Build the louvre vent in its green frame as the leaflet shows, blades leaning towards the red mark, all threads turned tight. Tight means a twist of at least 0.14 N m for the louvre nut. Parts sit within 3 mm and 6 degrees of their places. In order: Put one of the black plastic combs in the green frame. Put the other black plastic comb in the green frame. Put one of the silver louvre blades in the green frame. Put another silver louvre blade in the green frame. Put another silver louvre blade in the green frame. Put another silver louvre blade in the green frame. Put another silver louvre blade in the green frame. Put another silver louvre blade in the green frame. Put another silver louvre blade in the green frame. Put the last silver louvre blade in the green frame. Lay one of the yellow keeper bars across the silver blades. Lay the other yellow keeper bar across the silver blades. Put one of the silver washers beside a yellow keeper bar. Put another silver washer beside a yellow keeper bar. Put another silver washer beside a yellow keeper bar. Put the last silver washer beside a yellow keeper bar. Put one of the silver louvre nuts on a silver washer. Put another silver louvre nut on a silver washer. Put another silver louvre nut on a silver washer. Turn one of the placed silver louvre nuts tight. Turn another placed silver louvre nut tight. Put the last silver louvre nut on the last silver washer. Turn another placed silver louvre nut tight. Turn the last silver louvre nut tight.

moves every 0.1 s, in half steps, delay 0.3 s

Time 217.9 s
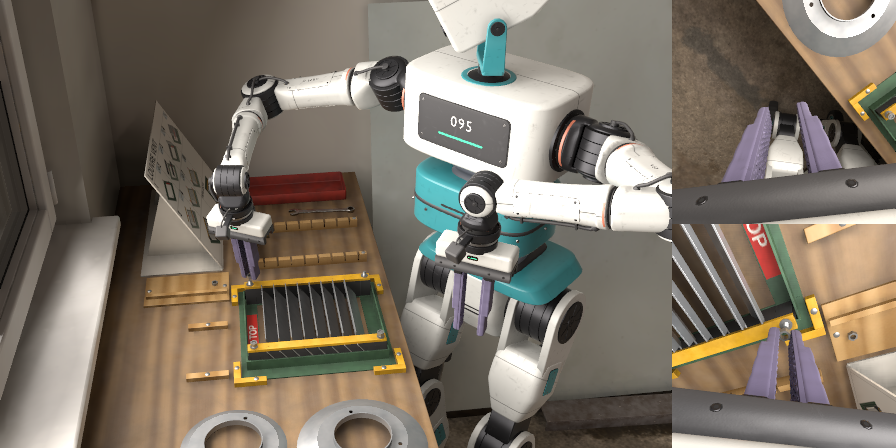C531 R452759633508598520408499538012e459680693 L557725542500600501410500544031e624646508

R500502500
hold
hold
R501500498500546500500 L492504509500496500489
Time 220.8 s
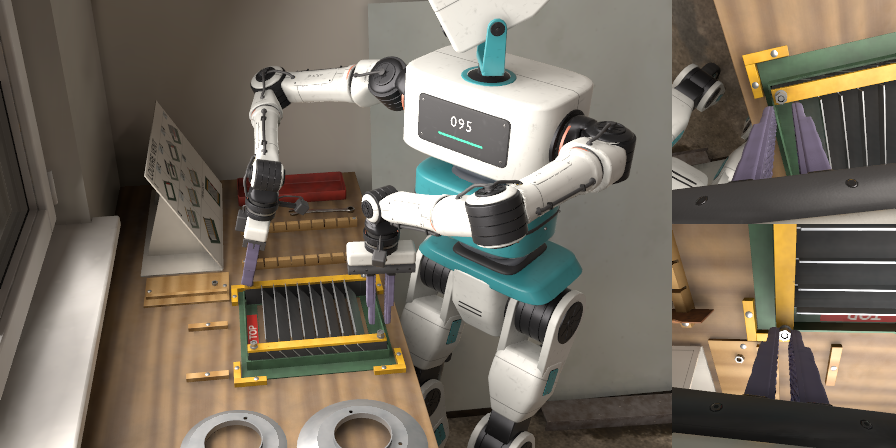C531 R450762632479598506476501403012e463682700 L521757589500600500400500495020e561662531

R503500502499610502500
R504500500499606502500e496510483
R503500499499572502500
R501500498499528502500
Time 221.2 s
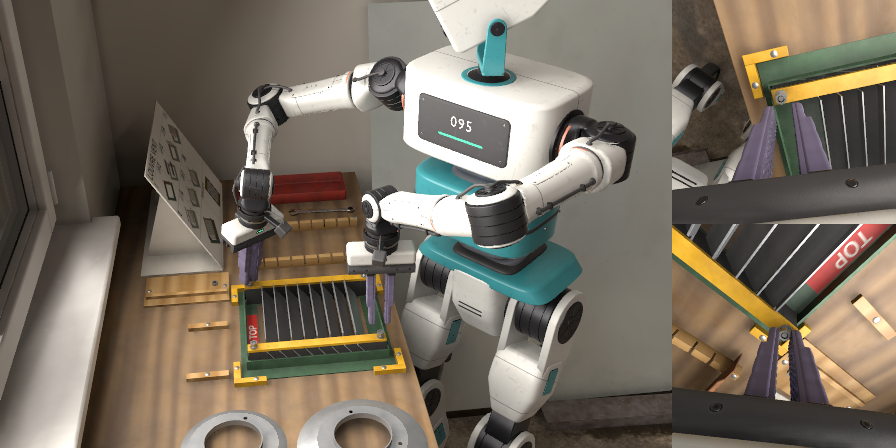C531 R451762633489598518418501443012e463687695 L521757589500600500400500495020e561662531

hold
hold
R500500500499500502510 L503506492
R499500497496496500507 L504512483
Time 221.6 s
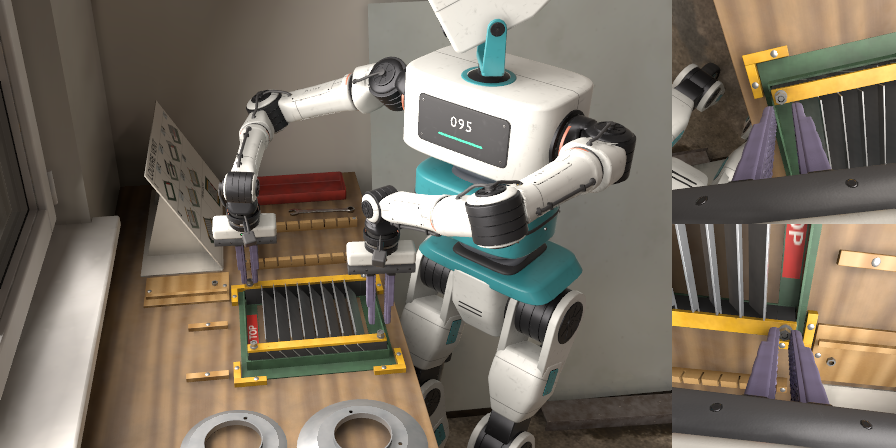C531 R452762633499598521400500493012e462689693 L521757589500600500400500495020e561662531

R499502494478478498500 L504518483
R500504488459452493500 L501520487
R501502491469422492500 L502518494
R499500497488400497500 L499516497498498499500
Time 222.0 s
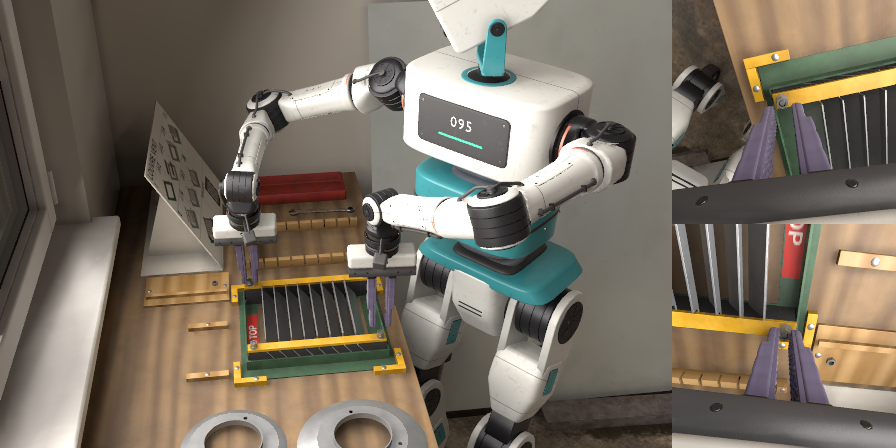C531 R452762633499598519400501490012e463686697 L521758586500600500400500495020e563663530

R500500500498392499500
R499500502501390498500 L500502500500500500500
R501500503501390498500
R502500501500390500500
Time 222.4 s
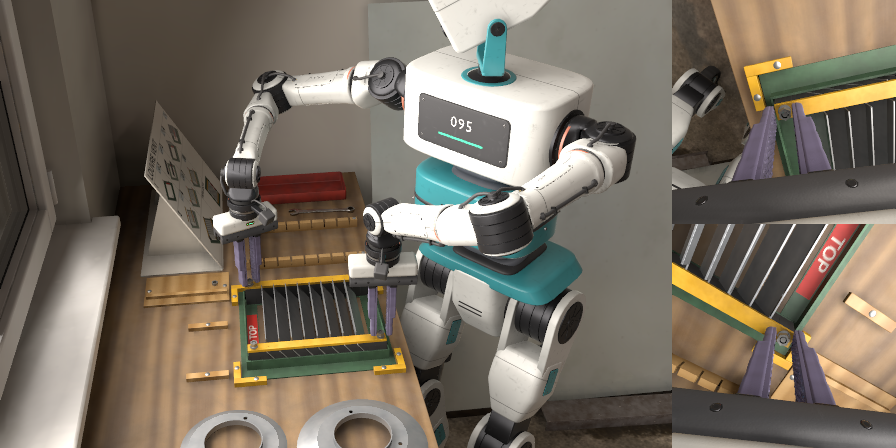C531 R452762631500600500425500434019e465681704 L521762585500600500400500494020e563665530

R500500500500390500500
R500500500500390500500
R500500500500390500500
R500500500500390500500
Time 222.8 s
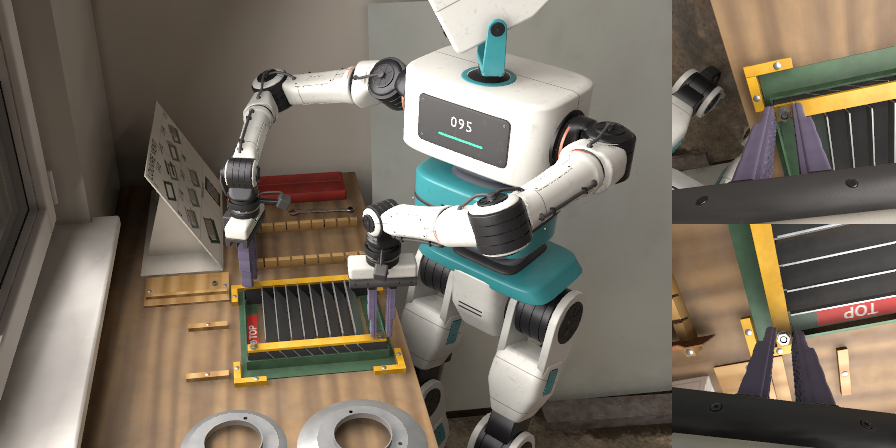C531 R452762632500600500499500400019e465680704 L521762585500600500400500495020e563665530

R500500500501390498500e496494495
R500500500503390499500
R498500499500390500500
R500500500500388500500
